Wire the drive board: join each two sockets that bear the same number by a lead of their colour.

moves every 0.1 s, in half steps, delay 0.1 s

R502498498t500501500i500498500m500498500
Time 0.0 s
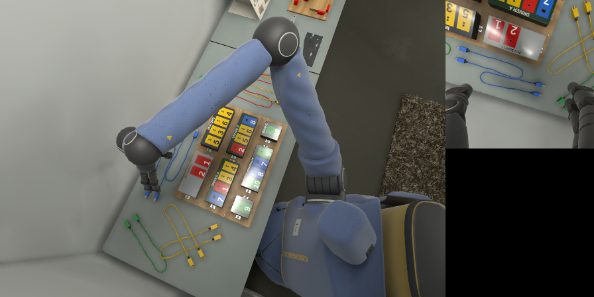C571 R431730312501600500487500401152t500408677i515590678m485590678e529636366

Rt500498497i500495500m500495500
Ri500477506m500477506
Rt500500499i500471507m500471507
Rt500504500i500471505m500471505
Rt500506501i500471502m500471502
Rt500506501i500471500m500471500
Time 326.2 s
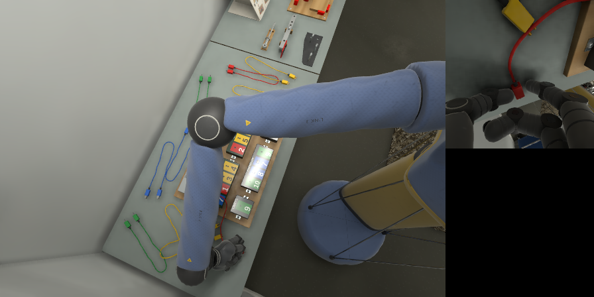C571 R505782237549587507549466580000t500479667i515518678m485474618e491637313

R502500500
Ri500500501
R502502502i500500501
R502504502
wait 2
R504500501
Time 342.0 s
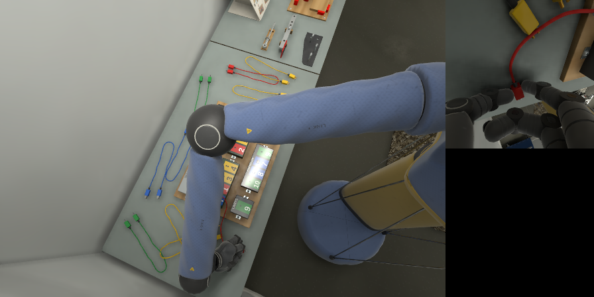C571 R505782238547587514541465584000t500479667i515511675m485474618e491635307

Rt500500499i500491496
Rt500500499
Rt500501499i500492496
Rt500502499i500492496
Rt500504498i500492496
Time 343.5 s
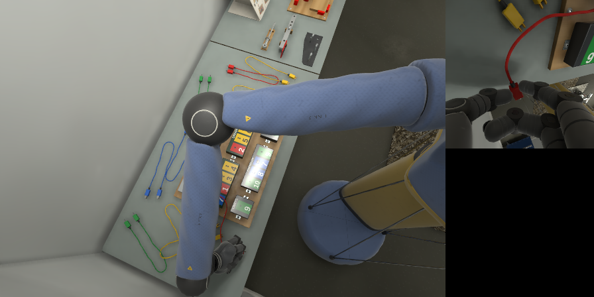C571 R505770238547587514541465584000t500477666i515507673m485474618e490629311

R504496499
hold
R502492502498500500500
R503460504491496506500
R502424510482490512500
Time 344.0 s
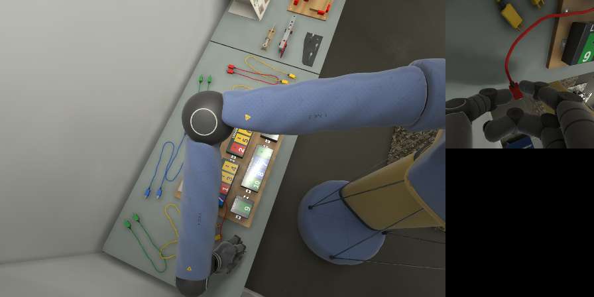C571 R505768238546588514541465584000t500477666i515507673m485474618e490628312

R497404525475488519500
R494404542470488524500e512436638
R489424555471494526500e524440646
R486446562473500526500e536458648
R483460567477504525500
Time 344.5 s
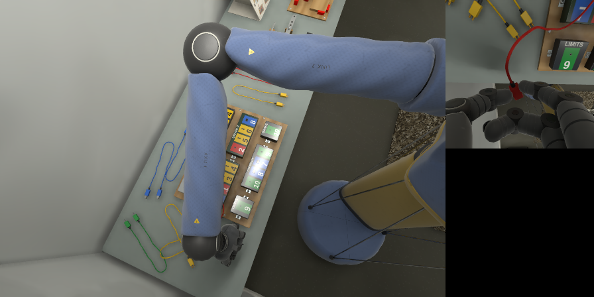C571 R502748247528596495537494593000t500477666i515507673m485474618e492613342

R480472573477508527500
R479480578477514529500
R482490583480518531500
R479494588482522534500
R478496590485526538500
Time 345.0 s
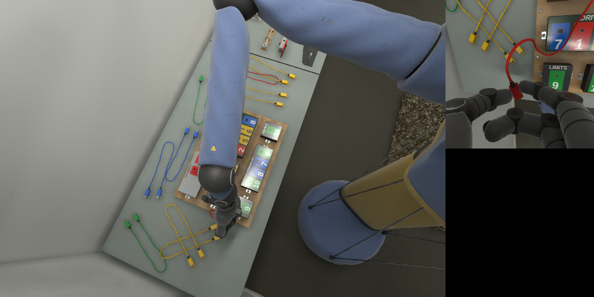C571 R495743266501597474545523587000t500477666i515507673m485474618e506612382

R476498595488530541500
R474500603493534544500
R471500608499536547500
R469500610505536546500
R471502610513538544500
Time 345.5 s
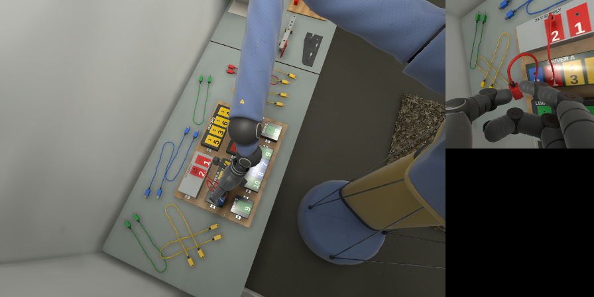C571 R486743292458587473553547570000t500477666i515507673m485474618e529617412

R473502608519538543500
R483502606524536540500
R494502609528534535500
R505502587524528526500
R512500547513516516500
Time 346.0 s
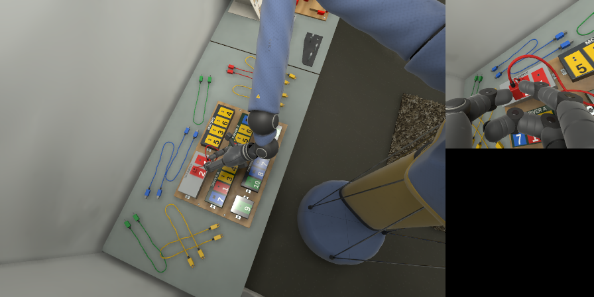C571 R480743322428569505556554562000t500477666i515507673m485474618e537619420

R511498516508508509500
R510498510505506503500
R510498508505504503500
R511498512505504503500e494496493
R513498512505504503500e494496493
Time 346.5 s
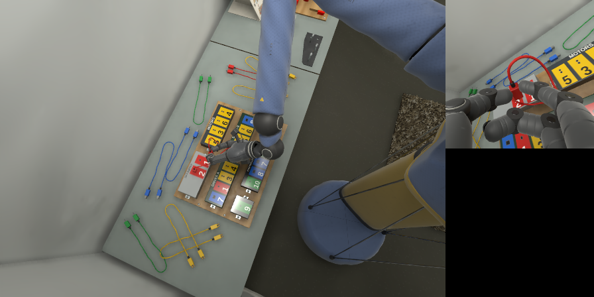C571 R482743327425564514557554562000t500477666i515507673m485474618e536620419

R511496514505506503500e490500492
R514496518507506503500e491506494
R516500517507506503500e493510495
R515498515507506505500e503510504
R515498513505506505500e509508506
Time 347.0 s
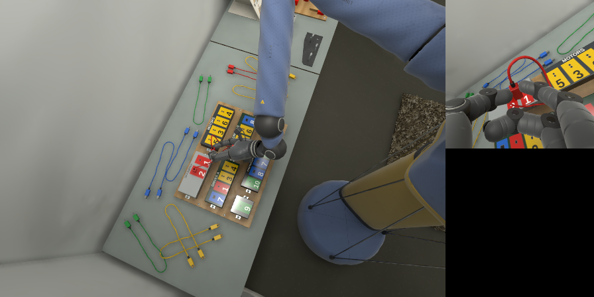C571 R484743331424562518558553562000t500477666i515507673m485474618e535620417

R515498515505506505500e512506510
R524494518509508504500e509506506
R555496528515512505500e499514494
R590516541523516503500
R598542539531516502500
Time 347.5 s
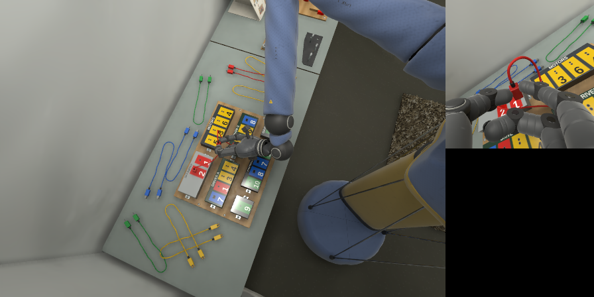C571 R491744337423558528561550561000t500477666i515507673m485474618e536622418

R582566532533512501500
R549578519529506502500
R528578509525500501500e466576446
R513562503516498499500e480554461
R509544502510498498500e489534476
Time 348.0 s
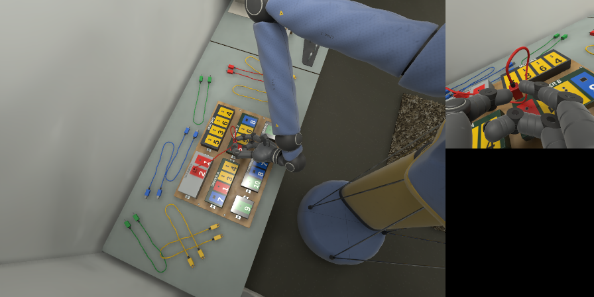C571 R505761344424547546564535569000t500477666i515507673m485474618e526639405

R504518499
hold
hold
hold
R502506498500498500500
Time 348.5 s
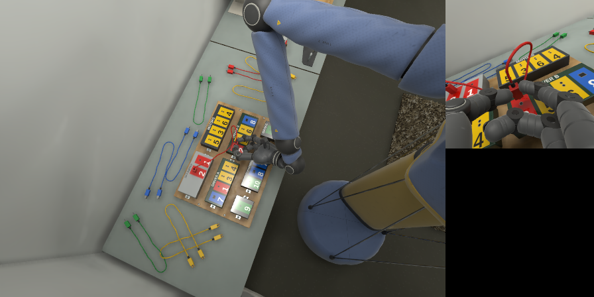C571 R506765344424546546563533570000t500477666i515507673m485474618e524644401

R503516495
R501518496500498502500
R500512498
hold
hold
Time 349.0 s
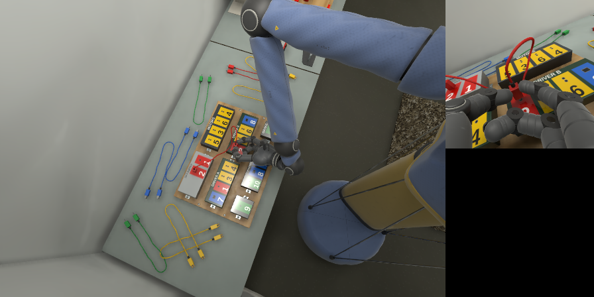C571 R505769344423546545562534571000t500477666i515507673m485474618e523646399

hold
R502500500500498502500
R502502500
R500504500500500502500
R500502502500500502500
R500502502
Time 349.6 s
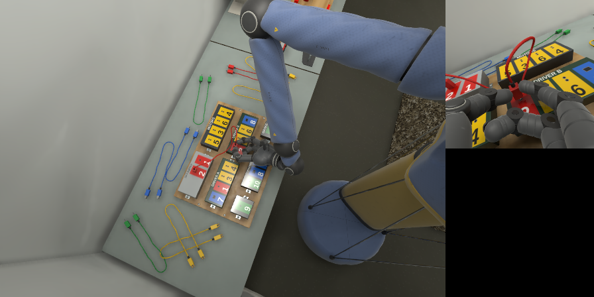C571 R505770344423545545561534571000t500477666i515507673m485474618e522647398

R500502500
hold
R502500500
hold
hold
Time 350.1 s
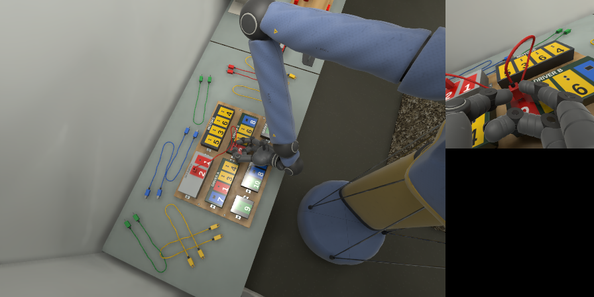C571 R505771344422544545561535571000t500477666i515507673m485474618e522647397

hold
R502502500
R504504499502502500500
R504502499509502496500
R502498502517500492500t500505499i500494498
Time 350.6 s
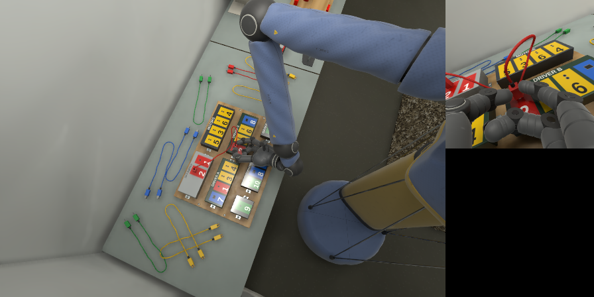C571 R505771344423544546562534571000t500477666i515507673m485474618e522648397

R500498502520500490500t500508498
R502498500522500489500t500510497
R504496499523500491500t500510497i500493497
R504496499523500491500t500510497i500491496
R502496502523500491500i500491496
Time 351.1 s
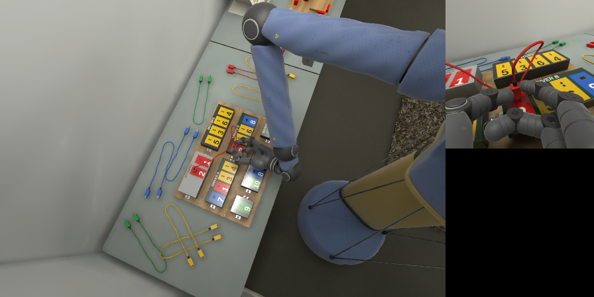C571 R505771344426541554564515576000t500479666i515509674m485474618e524653397

R502496502523500491500
R505496503515500493500
R504498501
hold
hold
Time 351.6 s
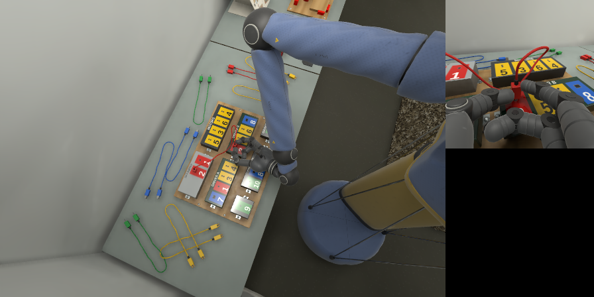C571 R505771344428538559564502577000t500480667i515510675m485474618e524656396

hold
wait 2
R505496503
R505494503
R502492502
R502490502
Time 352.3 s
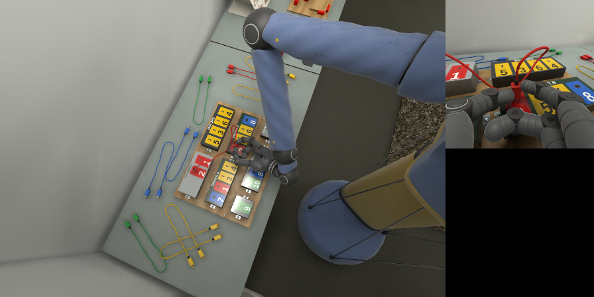C571 R505770344428538558564502577000t500480667i515510675m485474618e524656396

R504488501t500498501
R504486499t500496500
R502484500t500495499
R502482500t500495499
R502480500t500499499i500495497
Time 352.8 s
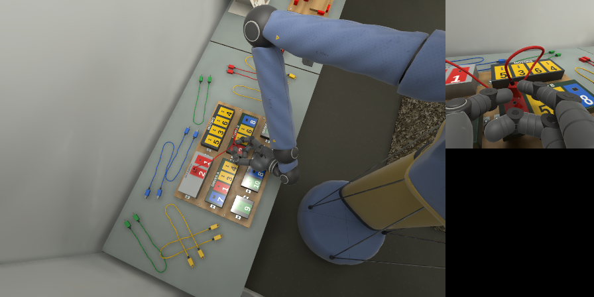C571 R505768344429538559564502577000t500476667i515504672m485474618e525655397

R504478499t500504498i500495497e496484503
R504480499e496486503
R502482498
R502488500500500502500t500509498i500495497
Rt500510498i500494497
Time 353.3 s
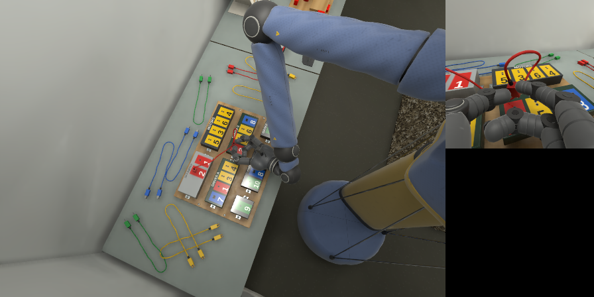C571 R505764344428538559564502577000t500475667i515502671m485474618e524652398

Rt500511497i500493496
Rt500511497
hold
hold
R500482492496498501500
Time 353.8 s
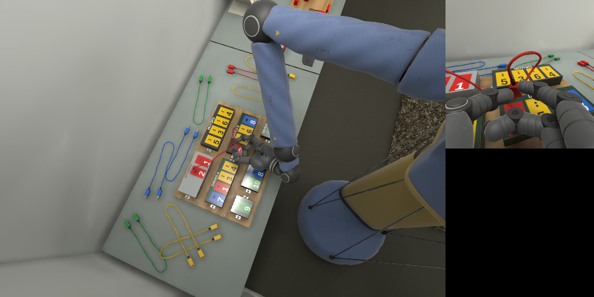C571 R505763344428537559564502577000t500479668i515506672m485474618e524652398

R498468482491496498500
R494462462482488493500
R489468447475480489500
R488476441472474485500
R486484440472472483500
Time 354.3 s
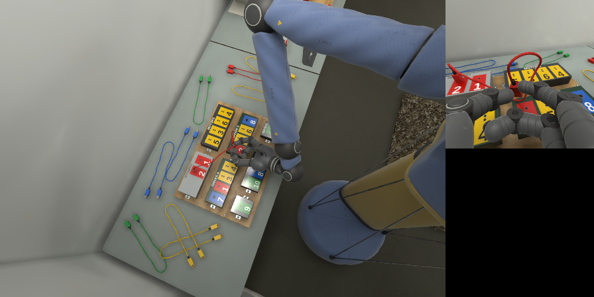C571 R503757337426547548558508581000t500479668i515506672m485474618e525645402

R486488442472472481500
R486490442471472479500
R486492444473470479500e526440536
R486494444473470479500e525442534
R484494442473472477500e527450533
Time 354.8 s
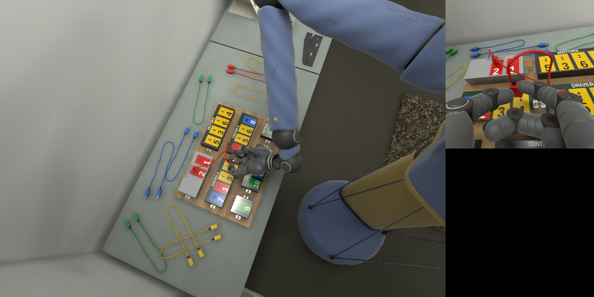C571 R500756321428567517540520590000t500479668i515506672m485474618e530632411

R484494442474472475500
R484494444476472472500
R483494444476474472500
R484496444478474470500
R483496444479476469500
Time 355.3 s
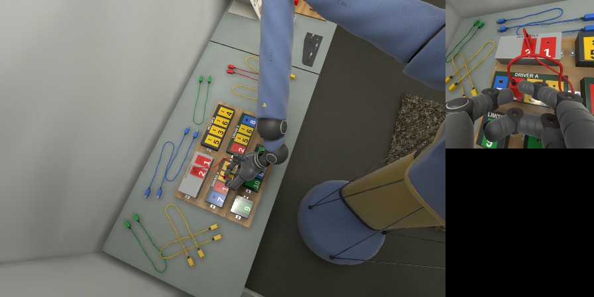C571 R496755306444582486524533591000t500479668i515506672m485474618e535623417

R483496444483476467500
R482496442485476464500
R482496442487478464500
R480496443488480464500
R482498442494480460500
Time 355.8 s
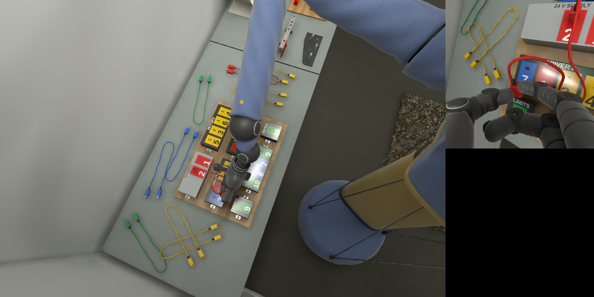C571 R492755290474590465516540590000t500479668i515506672m485474618e532622414

R480496441498480460500
R481498438500482461500
R481498437504484460500e428528408
R482500434508486460500e423530391
R480502431510488459500e419532374
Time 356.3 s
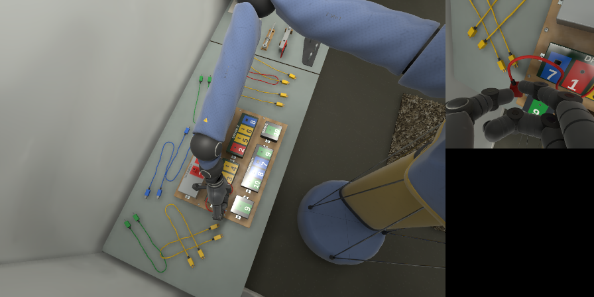C571 R488756275512592462514536592000t500479668i515506672m485474618e518629398

R482510430514490460500
R481514426515494462500
R484524430516498468500
R486536440516500476500
R492538459514500487500
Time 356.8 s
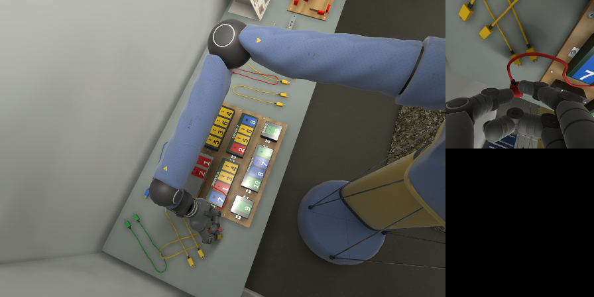C571 R484759258545585474518520596000t500479668i515506672m485474618e500637363

R498536480509500496500
R502522498
hold
hold
hold
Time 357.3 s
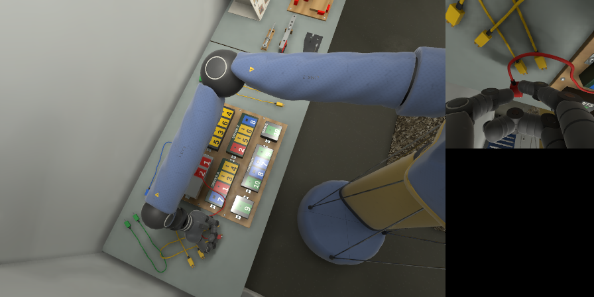C571 R483767252550584480519512597000t500479668i515506672m485474618e497642350

R516500487
R528502476500504502500
R537506470503516504500
R539506472503530504500
R538506474501538504500
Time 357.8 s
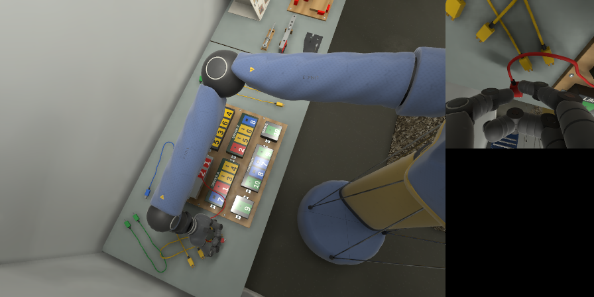C571 R487768248548585478523512597000t500479668i515506672m485474618e498644351

R536508478499540504500
R532510479498540502500
R530514478496540503500
R530522476496540501500
R530528478496536499500
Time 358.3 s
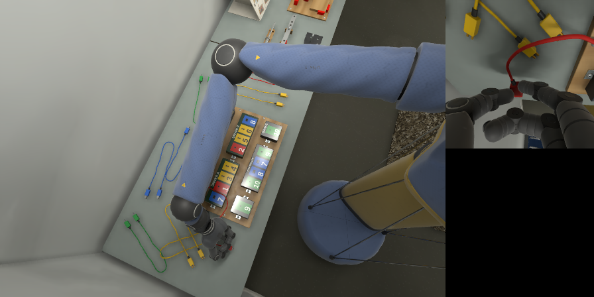C571 R495771242536586464554512583000t500479668i515506672m485474618e503649363

R525532483496524499500e513520516
R516532489
R509528494
R506522499
R504510499
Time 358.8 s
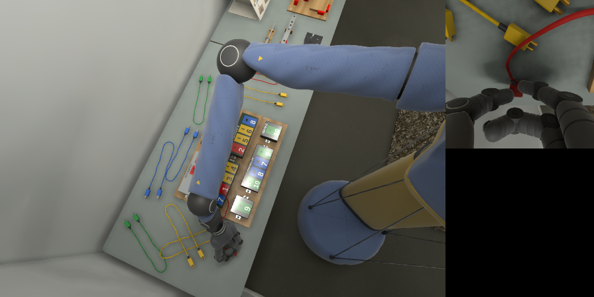C571 R500780238530585457568513572000t500479668i515506672m485474618e506654366

hold
Rt500499499
Rt500497499
Rt500495499i500507502
Ri500509504
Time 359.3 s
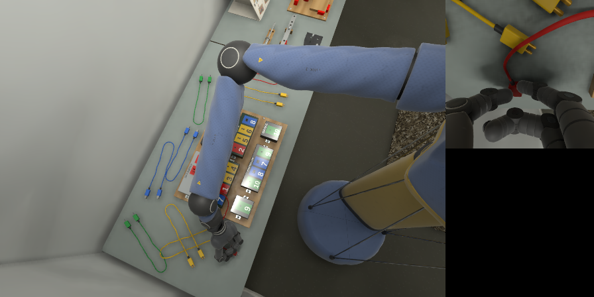C571 R500781238529585457568513572000t500476668i515503671m485474618e506655366

Rt500502499i500509504
Rt500504500i500509504
Ri500509504
hold
Ri500509504
